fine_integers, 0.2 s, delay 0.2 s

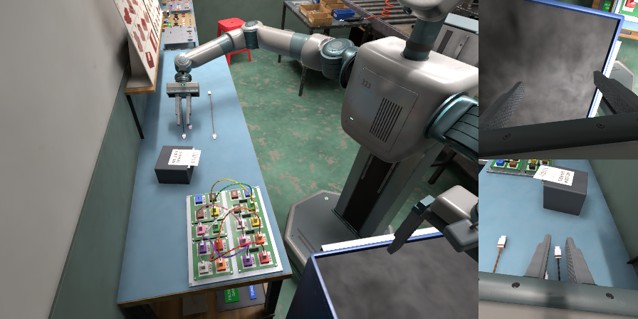R 592 -479 865, 35 74 -57, 90 -43 0, 27. L 452 398 1064, 0 0 -100, 0 -100 0, 128. Base. Camera 805 403 1509, -33 -63 -70, -88 47 -1
59185,-47920,86458,-20474,-12910,-10659,2686,45229,39781,106380,-31407,0,32,12800,0,0,0

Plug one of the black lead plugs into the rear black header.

59579,-48836,84691,-20539,-12803,-10708,2686,45243,39790,106364,-31417,0,49,12800,5,10,5
